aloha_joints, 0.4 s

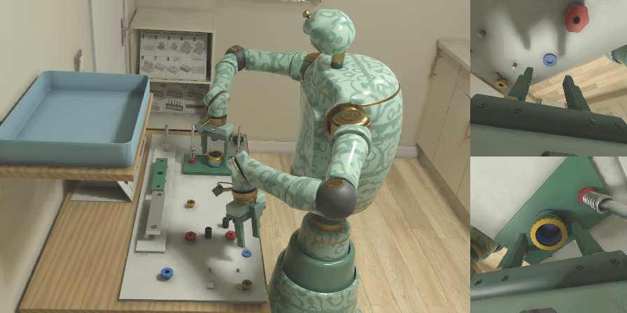R joints 92 32 -99 112 -126 97 -9, 409 -109 66, -2 0 -100, 87 -50 -1, 76. L joints 88 76 -96 128 118 -112 45, 324 358 70, -14 15 -98, -71 -71 0, 52. Torso joints 347. Base. Camera 474 1469 964, -7 -86 -50, -100 5 7
[1.530, 1.328, -1.673, 2.242, 2.051, -1.959, 0.787, 0.47, 1.614, 0.567, -1.729, 1.961, -2.200, 1.695, -0.157, 0.69, 0.347, 0.000, 0.000, 0.000]

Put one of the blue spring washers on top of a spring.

[1.531, 1.327, -1.673, 2.242, 2.052, -1.959, 0.788, 0.47, 1.648, 0.594, -1.718, 1.985, -2.175, 1.718, -0.176, 0.69, 0.347, 0.000, 0.000, 0.000]
